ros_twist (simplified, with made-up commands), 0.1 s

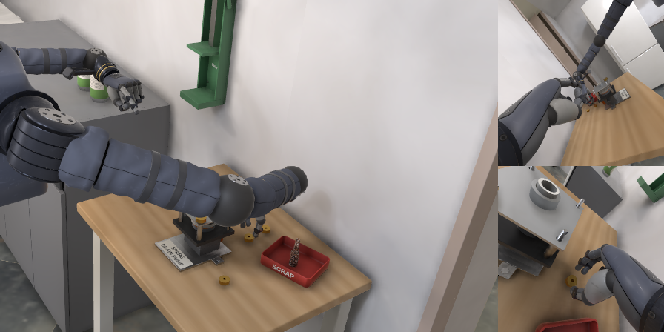R 615 -182 43, 0 0 -100, 13 99 0, 31, tips 15 24 125, 24 69 125, 6 70 125, -10 40 66, -22 39 59. L 501 222 201, 3 -64 -77, -3 77 -64, 0, tips 32 -78 95, 29 -109 121, 6 -40 64, -10 -38 59, -22 -37 55. Camera -302 -1082 958, 61 62 -50, 76 -64 12

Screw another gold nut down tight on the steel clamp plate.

right_twist: {linear: {x: -0.002, y: 0.001, z: -0.084}, angular: {x: 0.00, y: 0.00, z: 0.00}}
right_gripper: {position: 0.031}
right_thumb: {thumb_x: 0.000, thumb_y: 0.000, thumb_z: 0.000}
right_index: {index_x: 0.000, index_y: 0.000, index_z: 0.000}
right_middle: {middle_x: 0.000, middle_y: 0.000, middle_z: 0.000}
right_ring: {ring_x: 0.000, ring_y: 0.000, ring_z: 0.000}
right_little: {little_x: 0.000, little_y: 0.000, little_z: 0.000}
left_twist: {linear: {x: 0.000, y: 0.000, z: 0.000}, angular: {x: 0.00, y: 0.00, z: 0.00}}
left_gripper: {position: 0.000}
left_thumb: {thumb_x: 0.000, thumb_y: 0.000, thumb_z: 0.000}
left_index: {index_x: 0.000, index_y: 0.000, index_z: 0.000}
left_middle: {middle_x: 0.000, middle_y: 0.000, middle_z: 0.000}
left_ring: {ring_x: 0.000, ring_y: 0.000, ring_z: 0.000}
left_little: {little_x: 0.000, little_y: 0.000, little_z: 0.000}
